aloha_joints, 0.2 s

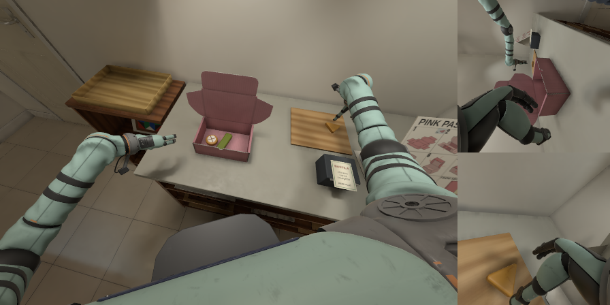R joints 34 53 2 53 42 -104 108, 468 -675 895, 1 1 -100, -10 -100 -1, 77, tips 12 -6 105, 18 84 105, 3 84 105. L joints 27 43 -27 109 88 -54 -59, 492 115 932, 63 -24 -74, 13 97 -20, 41, tips 13 -13 105, 18 -66 105, 3 -67 105. Torso joints 284. Base. Head -14 53. Camera 106 -19 1398, 51 -15 -85, -25 -97 2
[0.472, 0.751, -0.471, 1.904, 1.545, -0.943, -1.036, 0.51, 0.013, -0.013, 0.105, 0.018, -0.066, 0.105, 0.003, -0.067, 0.105, 0.602, 0.923, 0.035, 0.932, 0.741, -1.809, 1.886, 0.96, 0.012, -0.006, 0.105, 0.018, 0.084, 0.105, 0.003, 0.084, 0.105, 0.284, 0.000, 0.000, 0.000, -0.250, 0.929]

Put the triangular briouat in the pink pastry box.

[0.473, 0.750, -0.471, 1.903, 1.545, -0.943, -1.036, 0.52, 0.013, -0.012, 0.105, 0.018, -0.066, 0.105, 0.003, -0.066, 0.105, 0.612, 0.901, -0.025, 0.855, 0.688, -1.664, 1.817, 0.95, 0.012, -0.006, 0.105, 0.018, 0.084, 0.105, 0.003, 0.084, 0.105, 0.284, 0.000, 0.000, 0.000, -0.249, 0.929]
